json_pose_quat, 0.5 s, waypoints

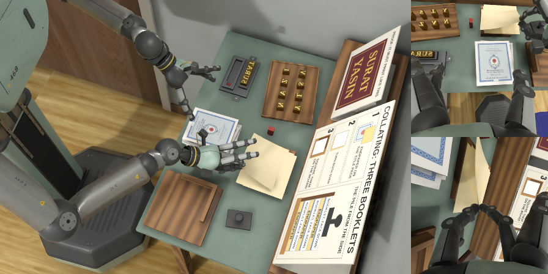R 637 44 88, 81 27 -52, 46 27 85, 0, tips 0 -9 146, 23 101 131, 0 6 148, -23 102 129. L 475 214 143, 66 -12 -74, -18 -98 0, 126, tips 0 76 145, 23 -103 129, 0 -74 147, -23 -103 129. Base. Camera 738 -511 1413, -15 42 -90, 96 27 -4
{"right": {"position": [0.637, 0.044, 0.088], "rotation": [0.308, 0.468, 0.736, 0.379], "gripper": 0.000, "thumb": [0.000, -0.009, 0.146], "index": [0.023, 0.101, 0.131], "middle": [0.000, 0.006, 0.148], "ring": [-0.023, 0.102, 0.129]}, "left": {"position": [0.475, 0.214, 0.143], "rotation": [0.034, 0.928, -0.083, 0.361], "gripper": 0.126, "thumb": [0.000, 0.076, 0.145], "index": [0.023, -0.103, 0.129], "middle": [0.000, -0.074, 0.147], "ring": [-0.023, -0.103, 0.129]}, "base": [0.000, 0.000, 0.000]}

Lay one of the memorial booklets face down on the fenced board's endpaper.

{"right": {"position": [0.649, 0.057, 0.125], "rotation": [0.326, 0.471, 0.708, 0.413], "thumb": [0.000, 0.001, 0.142], "index": [0.023, 0.092, 0.137], "middle": [0.000, -0.007, 0.142], "ring": [-0.023, 0.093, 0.137]}}
